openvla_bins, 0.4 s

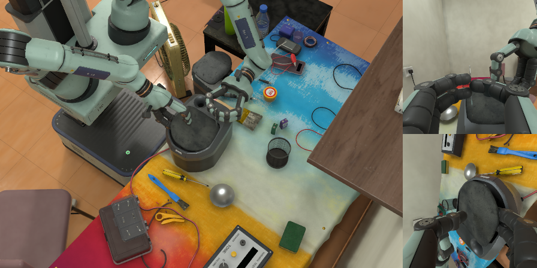R -58 -42 1666, 66 55 50, -65 8 76, 48, tips 0 -17 173, 15 52 178, -15 55 177. L 51 -62 1639, -55 73 -41, -83 -47 29, 0, tips 0 11 158, 15 -7 160, -15 -7 160. Camera 2341, -4 -46 -89

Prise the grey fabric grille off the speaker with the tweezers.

128 128 128 128 128 128 61 128 134 127 128 128 128 128 128 128 128 128 128 128 128 128 0 128 128 128 128 128 128 128 128 128
